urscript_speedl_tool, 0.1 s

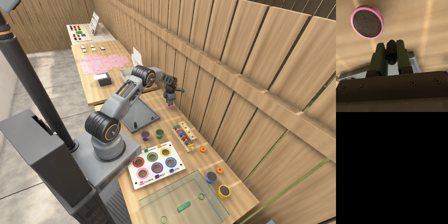R 57 789 980, 0 100 0, 43 0 -90, 19. Base. Camera 1691, 4 67 74, 100 -6 0

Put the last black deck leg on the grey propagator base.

speedl(in_tool([-0.019, -0.125, -0.011, 0.00, 0.00, 0.00]), a=5)
rq_move(217)
set_base([0.000, 0.000, 0.00])
